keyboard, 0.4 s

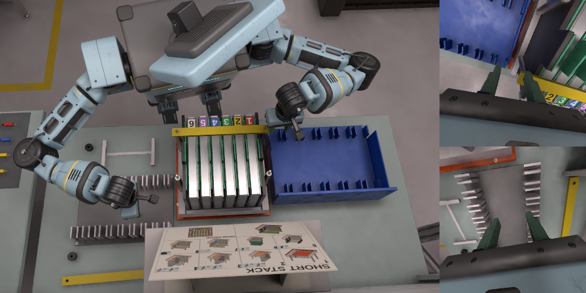R -267 1171 247, 4 100 1, 15 0 -99, 50. L 209 1074 487, 0 100 0, -99 0 -15, 44. Base. Camera 2119, 1 93 37, 100 -1 0

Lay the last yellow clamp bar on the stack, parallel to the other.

R> a30 f13 s44 e1 L> r1
